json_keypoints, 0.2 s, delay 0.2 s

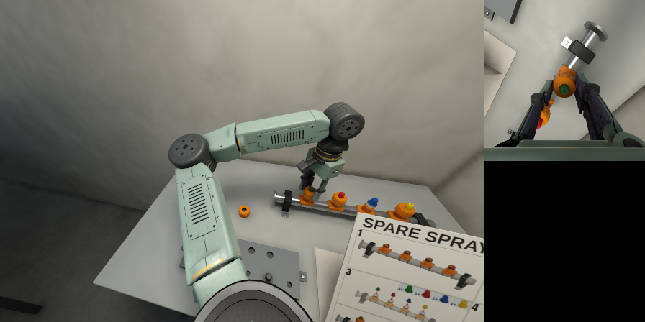R 613 -162 117, 0 0 -100, 87 50 0, 38. Base. Camera 239 13 533, 75 11 -65, 15 -99 0
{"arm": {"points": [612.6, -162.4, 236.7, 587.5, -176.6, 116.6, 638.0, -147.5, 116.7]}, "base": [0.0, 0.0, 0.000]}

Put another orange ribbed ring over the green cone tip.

{"arm": {"points": [612.6, -162.4, 234.7, 582.6, -178.1, 114.6, 643.0, -145.9, 114.8]}, "base": [-0.2, -0.1, 0.000]}
